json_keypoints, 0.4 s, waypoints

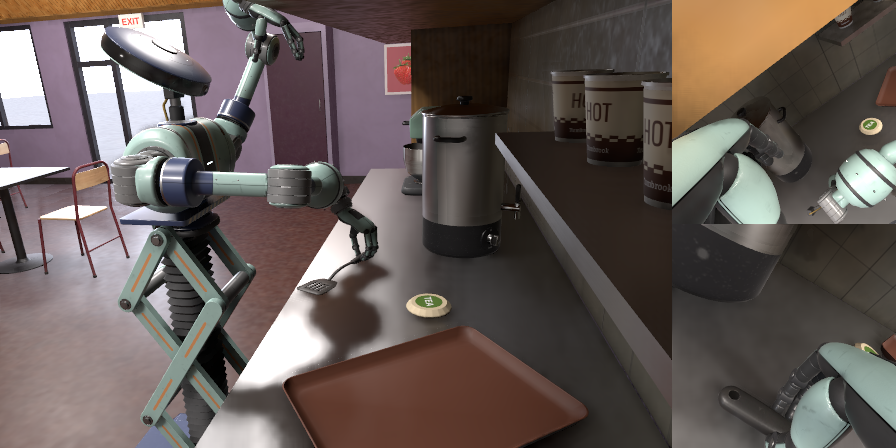R 516 89 919, 0 -1 -100, 92 -40 1, 19, tips 15 26 124, 22 60 126, 4 60 125, -13 58 122. L 301 97 1462, 0 0 -100, -100 0 0, 96, tips 15 12 123, 21 -106 124, 4 -106 125, -13 -107 122. Camera 718 -1185 1431, -20 93 -31, 98 20 -5
{"right": {"points": [515.8, 90.4, 1039.1, 498.5, 97.1, 918.9, 534.0, 81.8, 919.2], "thumb": [15.3, 26.3, 124.4], "index": [21.6, 59.7, 125.9], "middle": [4.0, 60.1, 124.7], "ring": [-12.9, 58.1, 122.4]}, "left": {"points": [300.8, 97.2, 1581.7, 242.8, 97.3, 1461.7, 358.8, 97.6, 1461.7], "thumb": [15.1, 12.1, 123.1], "index": [21.1, -105.6, 124.2], "middle": [4.0, -106.2, 125.3], "ring": [-12.5, -106.9, 121.5]}}

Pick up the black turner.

{"right": {"points": [501.3, 51.7, 1038.2, 489.8, 52.5, 918.1, 512.9, 47.7, 918.2], "thumb": [16.0, 40.9, 120.4], "index": [20.6, 50.5, 122.9], "middle": [4.1, 57.7, 123.8], "ring": [-12.6, 54.9, 121.6]}, "left": {"points": [300.9, 96.8, 1581.7, 242.9, 96.9, 1461.7, 358.9, 97.1, 1461.7]}}
